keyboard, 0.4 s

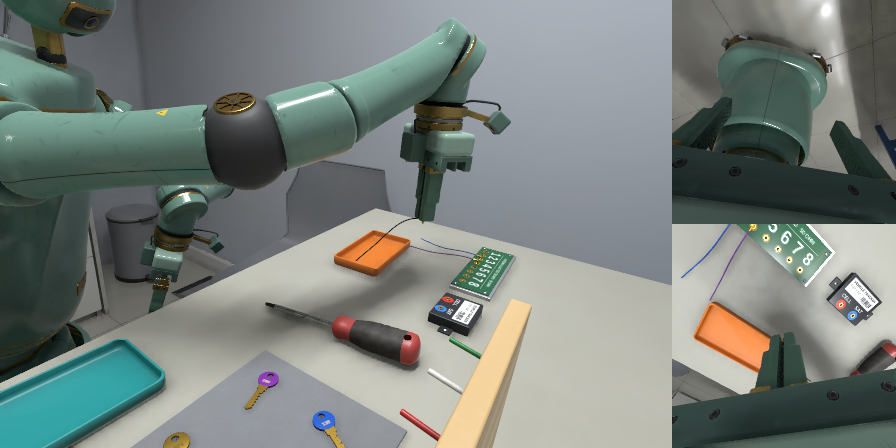R 143 176 542, 1 100 1, 31 1 -95, 3. L -327 432 665, -28 96 -9, 30 0 -95, 110. Camera 1086, 2 35 94, 100 -6 0

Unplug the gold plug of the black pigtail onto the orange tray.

R> a14 w44 q16 x3
